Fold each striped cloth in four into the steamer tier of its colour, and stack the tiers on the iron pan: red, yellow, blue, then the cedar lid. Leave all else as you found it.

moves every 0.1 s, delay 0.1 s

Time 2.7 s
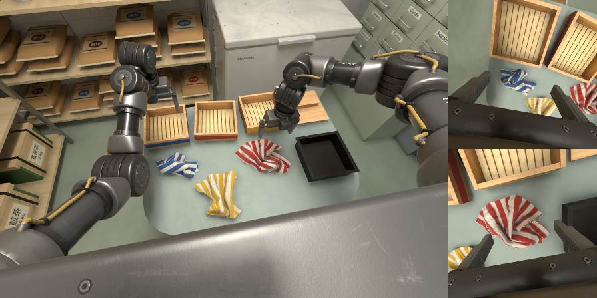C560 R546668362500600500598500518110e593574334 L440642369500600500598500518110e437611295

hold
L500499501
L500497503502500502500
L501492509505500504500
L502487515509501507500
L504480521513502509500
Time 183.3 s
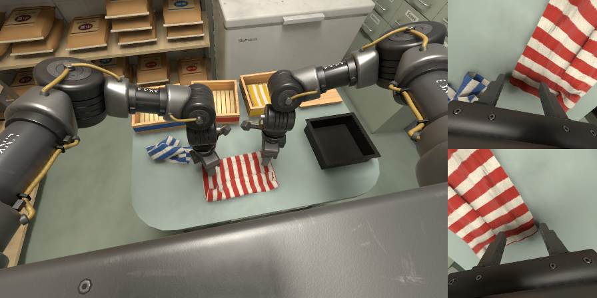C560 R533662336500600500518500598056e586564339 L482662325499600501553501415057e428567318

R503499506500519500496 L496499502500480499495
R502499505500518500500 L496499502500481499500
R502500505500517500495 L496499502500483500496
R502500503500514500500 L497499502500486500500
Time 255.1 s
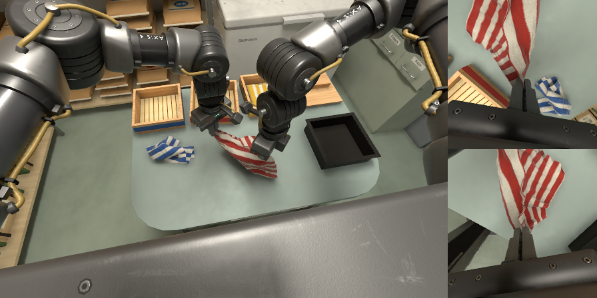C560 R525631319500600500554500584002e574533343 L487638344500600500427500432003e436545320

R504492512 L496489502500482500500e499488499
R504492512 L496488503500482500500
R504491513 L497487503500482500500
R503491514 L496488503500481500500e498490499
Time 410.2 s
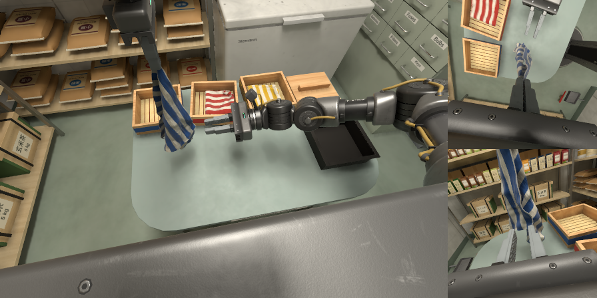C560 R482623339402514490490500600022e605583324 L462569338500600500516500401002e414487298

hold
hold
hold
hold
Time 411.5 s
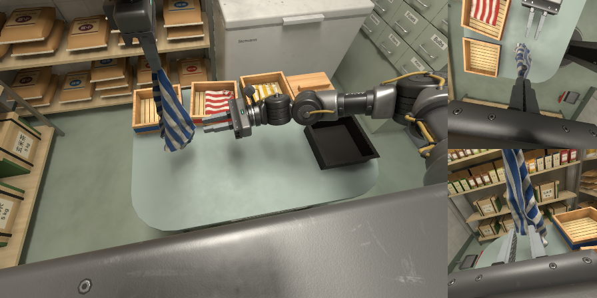C560 R481620338402515483483500599022e603580327 L462569338500600500517500401002e414488298

R494486496500494499500
R494488496500495500500
R493491497500496500500
R493495496
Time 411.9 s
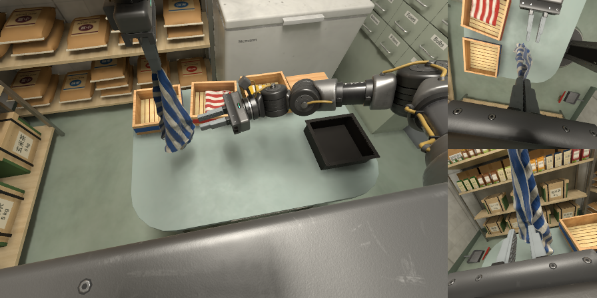C560 R479614336404516476475500597022e601576330 L462570338500600500517500401002e414488298

R492498497
R492500497
R491501497
R491501497
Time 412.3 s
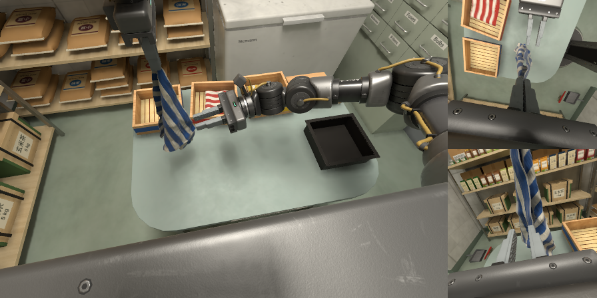C560 R476613335405515473473500596022e598576331 L462569338500600500517500401002e414488298

R491501497
R491501497
R491501498
R492501498
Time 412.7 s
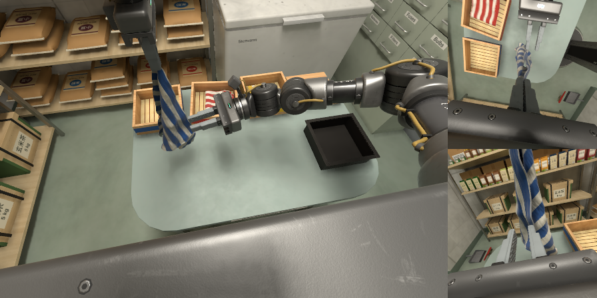C560 R472614334405515474473500596022e595577332 L462569338500600500517500401002e414488298

R494500499
R496500499
hold
hold
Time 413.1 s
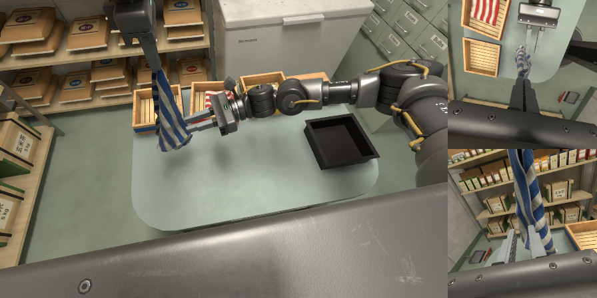C560 R470614333405515474473500596022e593578332 L462569338500600500517500401002e414488298

hold
hold
hold
hold
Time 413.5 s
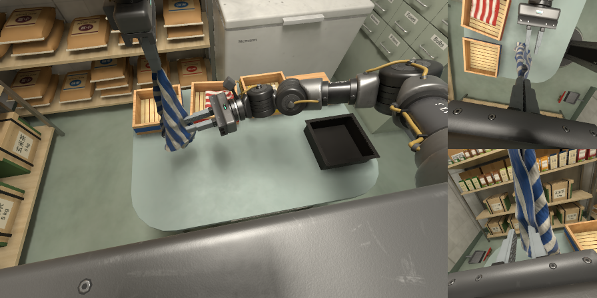C560 R470614333405516474473500596022e593578332 L462569338500600500517500401002e414488298

hold
hold
hold
hold
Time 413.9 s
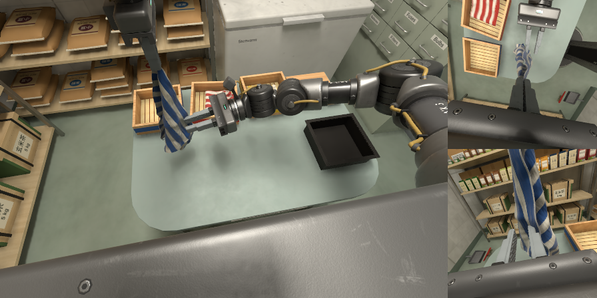C560 R470614333405516474473500596022e593578332 L462569338500600500517500401002e414488298

hold
hold
hold
hold
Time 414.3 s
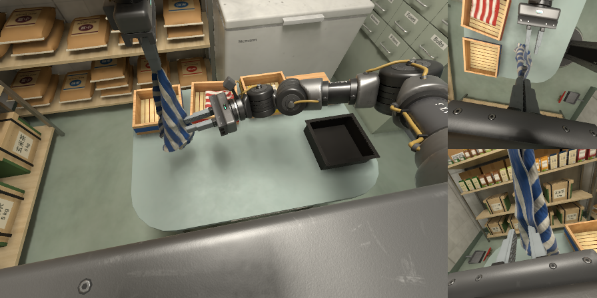C560 R470614333405516474473500596022e593578332 L462569338500600500517500401002e414488298

hold
hold
hold
hold
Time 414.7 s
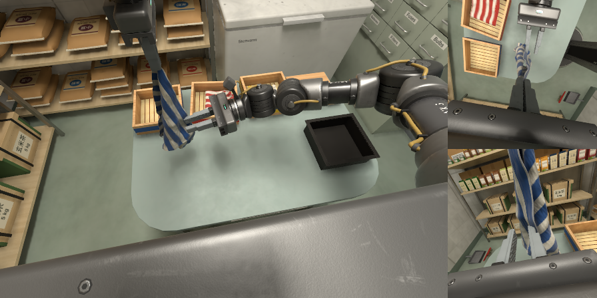C560 R470614333405516474473500596022e593578332 L462569338500600500517500401002e414488298

hold
hold
hold
hold
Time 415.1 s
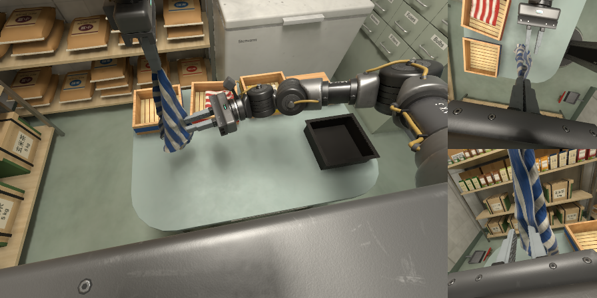C560 R470614333405516474473500596022e593578332 L462569338500600500517500401002e414488298

hold
hold
hold
hold
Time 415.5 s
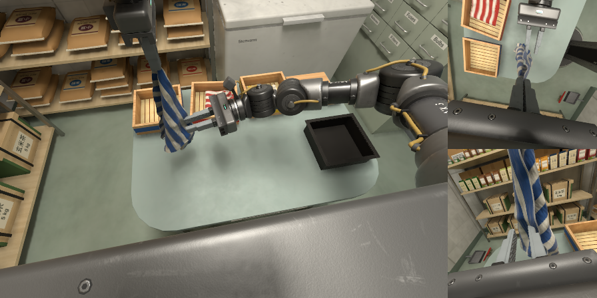C560 R470614333405516474473500596022e593578332 L462569338500600500517500401002e414488298

hold
hold
hold
hold
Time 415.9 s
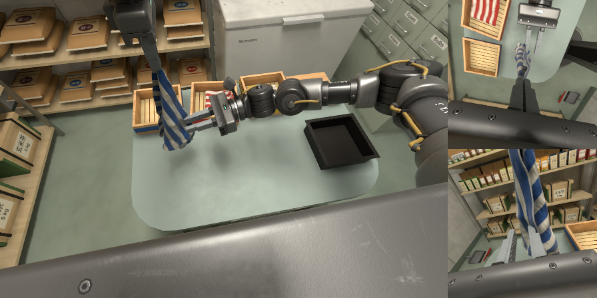C560 R470614333405516474473500596022e593578332 L462569338500600500517500401002e414488298

R504500501500499500500
R508499502500498500500
R511498504501497500500
R512498504501496500500
R511498504500496500500
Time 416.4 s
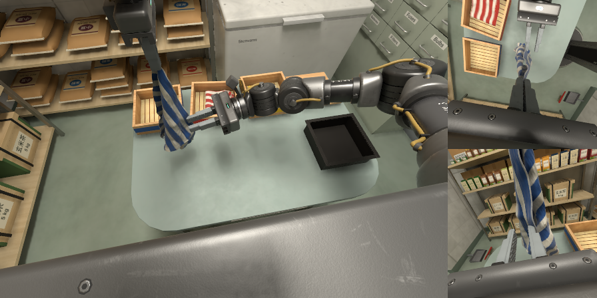C560 R473613334406516471471500596022e595576332 L462569338500600500517500401002e414488298

R510498503500495500500
R507498503500495500500
R505498503500494500500
R503499503500494500500
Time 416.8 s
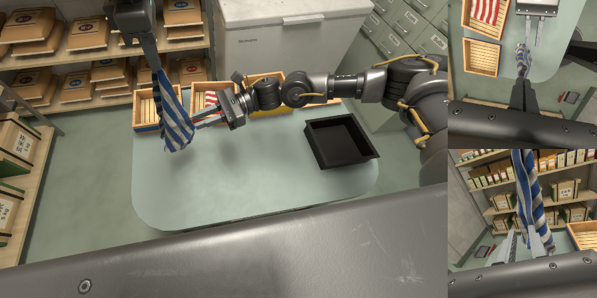C560 R476613336407516465465500594022e595574333 L462569338500600500517500401002e414488298

R502499503500494500500
R501499502500495500500
R501499501500495500500
hold
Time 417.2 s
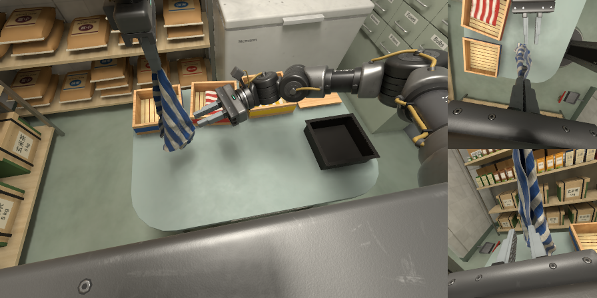C560 R477612337410515459458500591022e593573334 L462569338500600500517500401002e414488298

hold
R500499500
hold
hold
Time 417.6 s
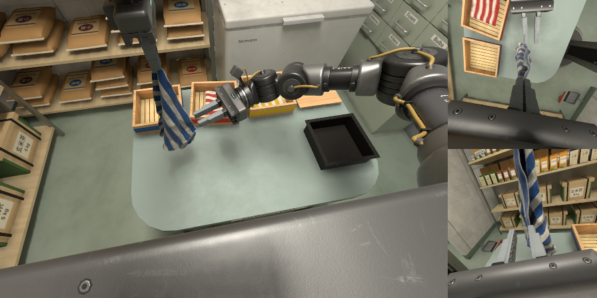C560 R477612337411516457456500590022e592572335 L462569338500600500517500401002e414488298

hold
hold
hold
hold
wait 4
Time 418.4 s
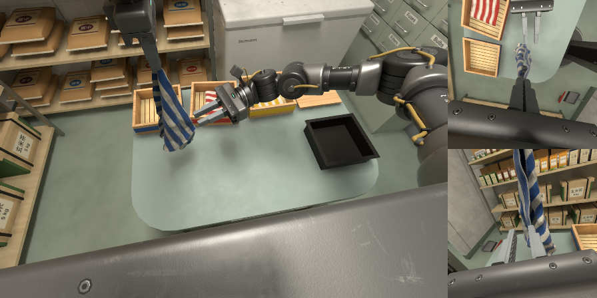C560 R477612337411516457456500590022e592572335 L462569338500600500517500401002e414488298

hold
hold
hold
hold
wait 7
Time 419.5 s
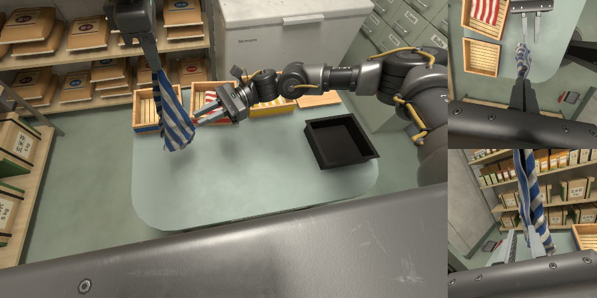C560 R477612337411516457456500590022e592572335 L462569338500600500517500401002e414488298

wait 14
R499500501
R498501502
R496501503
R496501503e495497503
R495500503
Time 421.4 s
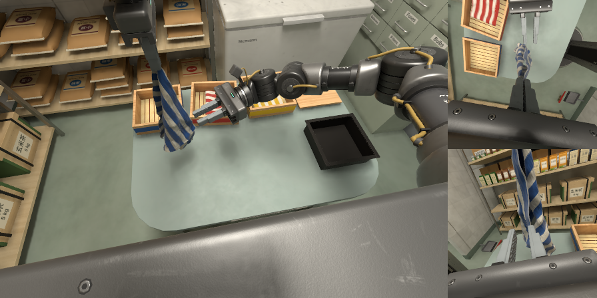C560 R476612338411516457456500590022e591572335 L462569338500600500517500401002e414488298

R495500502
R495500500
R495500499
R494501498
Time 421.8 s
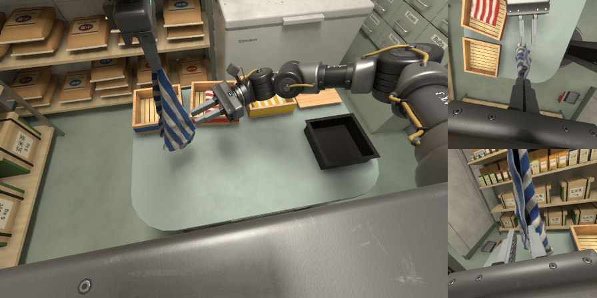C560 R475612338411516457456500590022e589572336 L462569338500600500517500401002e414487298

R493501497
R493501496
R494501496
R495501496
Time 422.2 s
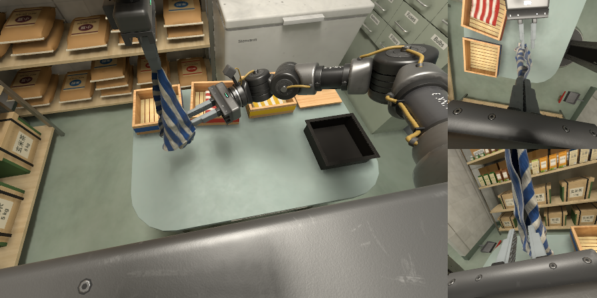C560 R472613337411516457456500590022e588573336 L462569338500600500517500401002e414487298

R496502496
R497502496
R497502496
R497501497
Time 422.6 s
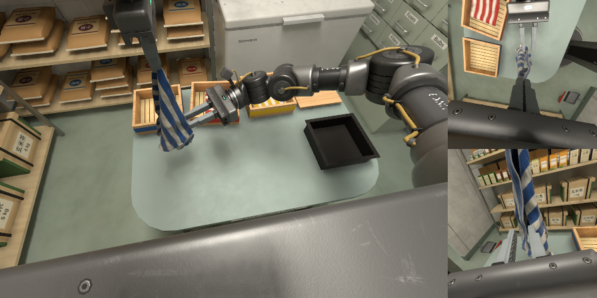C560 R471613336411516457456500590022e587574336 L462569338500600500517500401002e414487298

R498501498
hold
R500500499
hold
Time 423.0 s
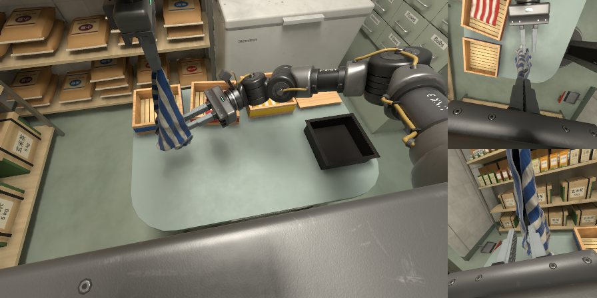C560 R470614335411516457456500590022e586574336 L462569338500600500517500401002e414487298

hold
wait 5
R501500500
R502500501
R504500501
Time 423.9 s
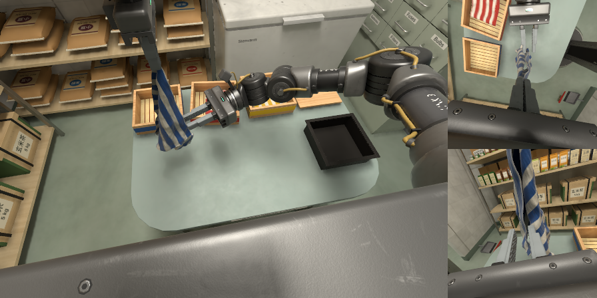C560 R470614335411516457456500590022e587574336 L462569338500600500517500401002e414487298

R505499502
R506499502
R505499502
R505500502
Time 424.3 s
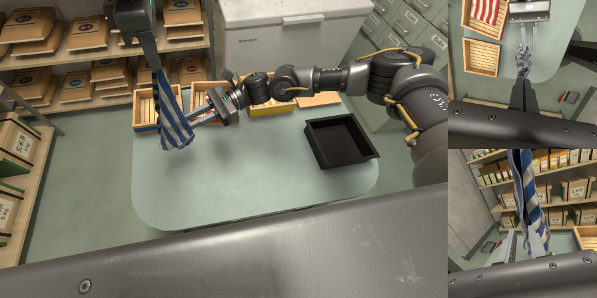C560 R472613336411516457456500590022e588573336 L462569338500600500517500401002e414487298

R505499502
R506499502 L500499499
R506499502500500501500 L500498499
R506500502499499502500 L500497500
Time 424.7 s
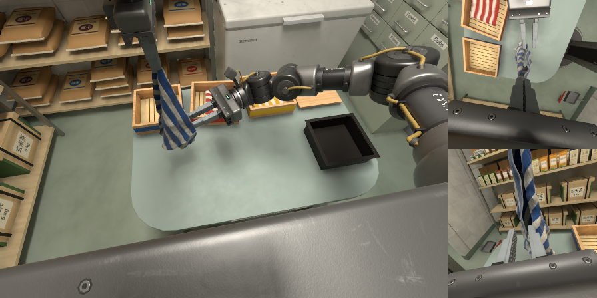C560 R474613337411516457456500590022e590573335 L462569338500600500517500401002e414487298

R507500502498499503500 L500496500
R507500502498499503500 L500496500
R506499502498499503500 L500495500
R505499502498499504500 L500494500
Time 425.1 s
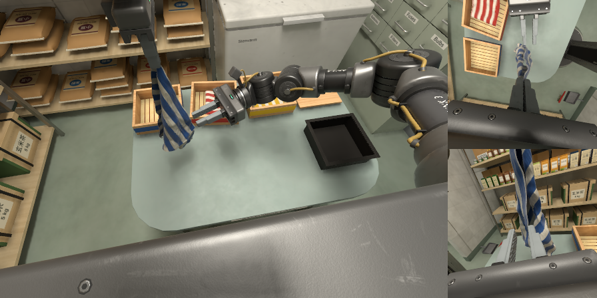C560 R477613338411512456455500590022e591575334 L462568338500600500517500401002e414487298

R504499501498498504500 L500493500
R503501501498498504500 L500492499
R502501502498498504500 L500490500
R502503502498498504500 L499489500e503491493
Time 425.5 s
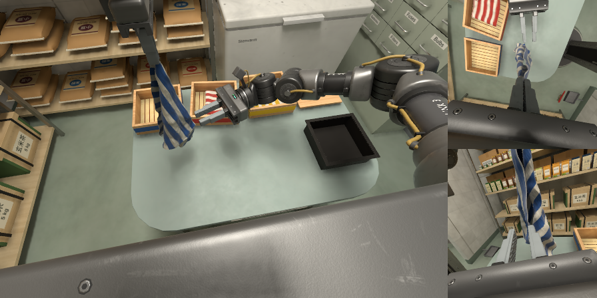C560 R478613338412506453453500588022e590577334 L462565338500600500517500401002e414485296

R502505502497498505500 L499488500e504489491
R501506501497498505500 L500488499e505488490
R501507501497499505500 L501488499e505489491
R501507502498499505500 L500489500e504491493
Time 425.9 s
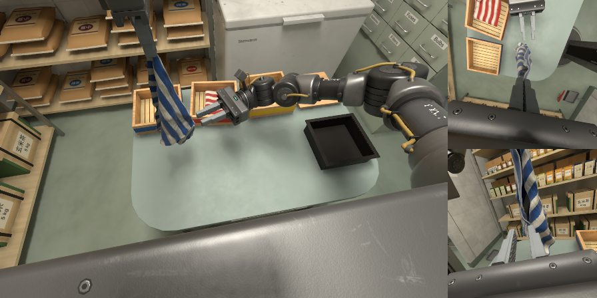C560 R479615339413499451451500587022e588582333 L462561338500600500517500401002e416481293

R501507502498499505500 L500490500e503493494
R500506501498498504500 L500492500
R500504501 L500494500
R500502500499499501500
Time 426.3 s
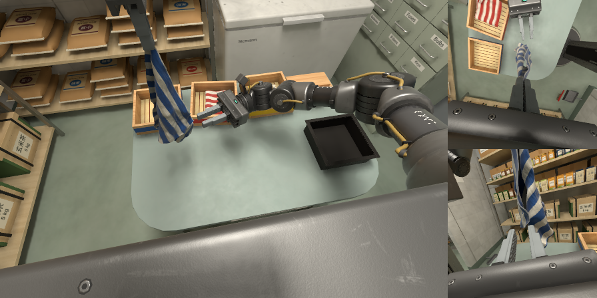C560 R479618340414493450449500586022e585586332 L462557338500600500517500401002e417479291

hold
R500500500
hold
hold
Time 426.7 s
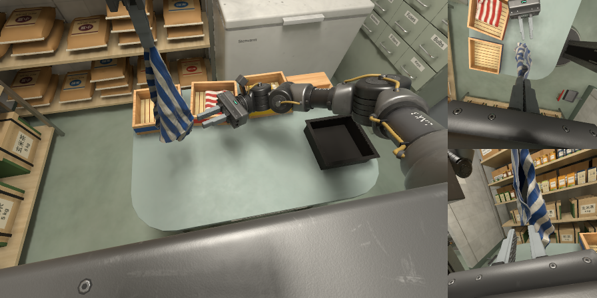C560 R479618340414492449449500586022e585587331 L462557338500600500517500401002e418479291

hold
hold
hold
hold
hold
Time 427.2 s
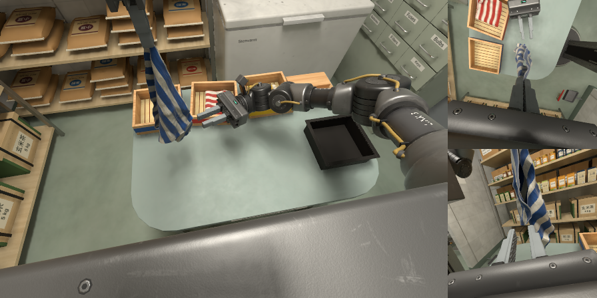C560 R479618340414492449449500586022e585587331 L462557338500600500517500401002e418479291

hold
hold
hold
hold
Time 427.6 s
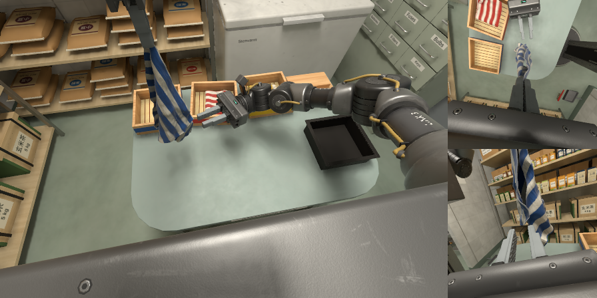C560 R479618340414492449449500586022e585587331 L462557338500600500517500401002e418479291

hold
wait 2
R499501498
R497501496
R495502494
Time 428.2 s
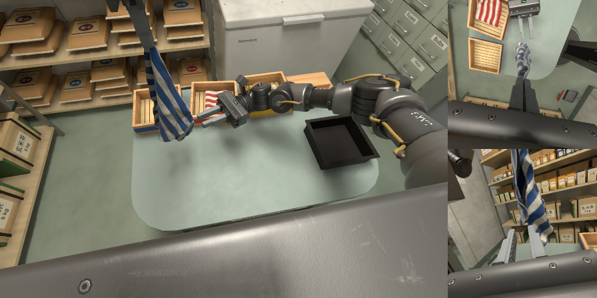C560 R479618340414492449449500586022e585587331 L462557338500600500517500401002e418479291

R494502494
R494501494
R494500494
R493499494
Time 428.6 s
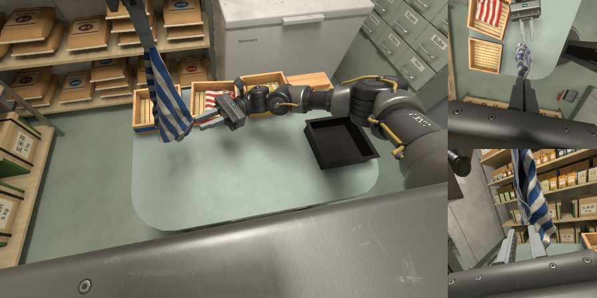C560 R477619338414492449449500586022e584588331 L462557338500600500517500401002e418479291

R492500494
R492499495
R492499495
R494499497
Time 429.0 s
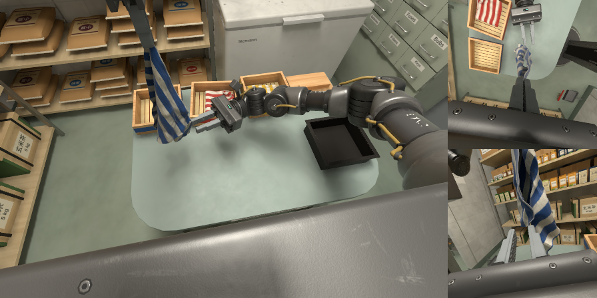C560 R474619336414492449449500586022e583588331 L462557338500600500517500401002e418479291

R495499497
R497498498
R498496498
R498494499
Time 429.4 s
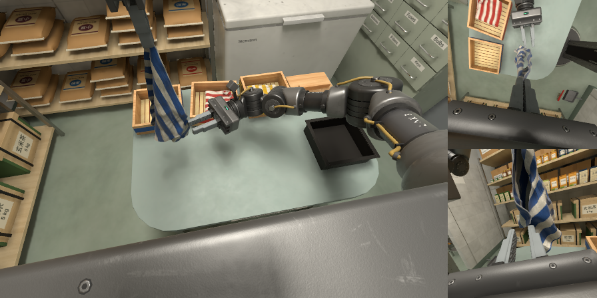C560 R472618334414492449449500586022e582588332 L462557338500600500517500401002e418479291

R499493500
R499494500
R499495500
hold
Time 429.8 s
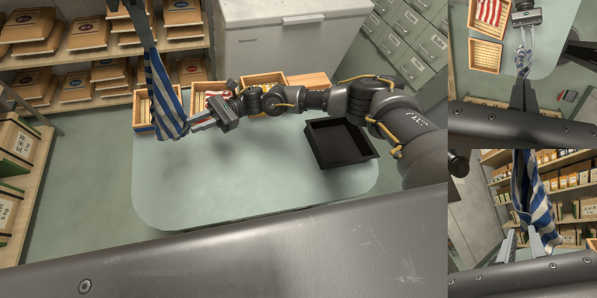C560 R472616334414492449449500586022e583587332 L462557338500600500517500401002e418479291

R500498500
hold
hold
hold
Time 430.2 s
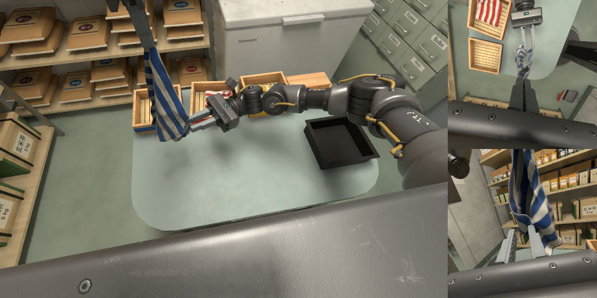C560 R472615334414492449449500586022e583587332 L462557338500600500517500401002e418479291

hold
R502502501
R505503502
R508505504
R509505505
R508505505
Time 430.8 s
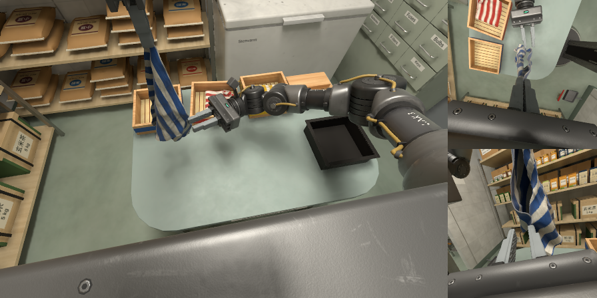C560 R474616335414492449449500586022e584587332 L462557338500600500517500401002e418479291

R508506505500500500504
R507506505500501500500
R507506505500501500509
R506506506500502499500
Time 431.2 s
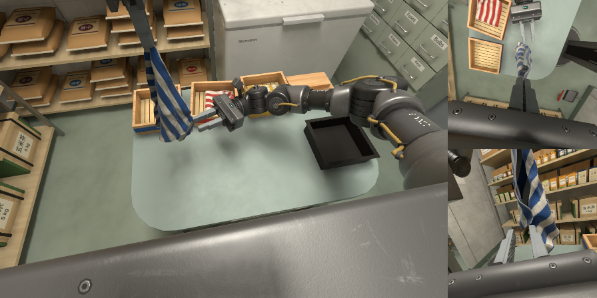C560 R477619337414492450450500586030e585588331 L462557338500600500517500401002e418479291

R506507507501503499504
R505507507501503498500
R503506507501504498505
R500505507501504498500
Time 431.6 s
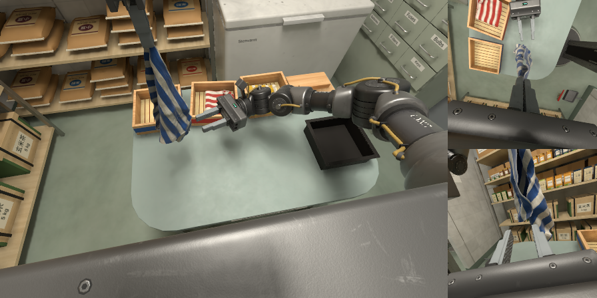C560 R479621340412494453452500588039e586588330 L462557338500600500517500401002e418479291

R498505508501504498505
R497504510501505497500
R497504511501505496505
R498504511502506496500
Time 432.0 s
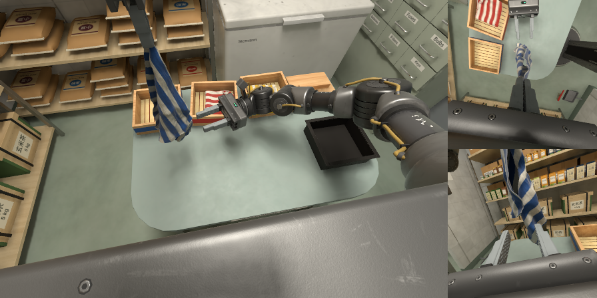C560 R478623343409497458458500591050e587588330 L462557338500600500517500401002e418479291

R498504510502505496505
R498503508502505497500
R498502507501504498500
hold
